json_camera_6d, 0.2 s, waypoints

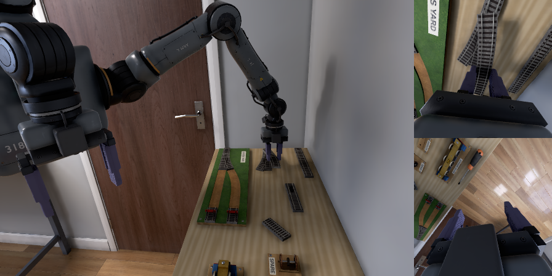R -197 83 390, 9 92 37, -74 32 -59, 94. L 268 75 986, 8 93 36, 100 -6 -6, 31. Base. Camera 522, -10 -92 -37
{"right": {"position": [-0.197, 0.083, 0.390], "rotation": [0.663, 0.222, -0.715, -0.742, 0.316, -0.591], "gripper": 0.094}, "left": {"position": [0.268, 0.075, 0.986], "rotation": [0.031, -0.363, 0.931, 0.996, -0.064, -0.058], "gripper": 0.031}, "base": [0.000, 0.000, 0.000]}

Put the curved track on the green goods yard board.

{"right": {"position": [-0.197, 0.083, 0.390], "rotation": [0.663, 0.222, -0.715, -0.742, 0.317, -0.591], "gripper": 0.094}, "left": {"position": [0.226, 0.085, 0.963], "rotation": [0.040, -0.359, 0.932, 0.997, -0.046, -0.060], "gripper": 0.029}, "base": [0.000, 0.000, 0.000]}
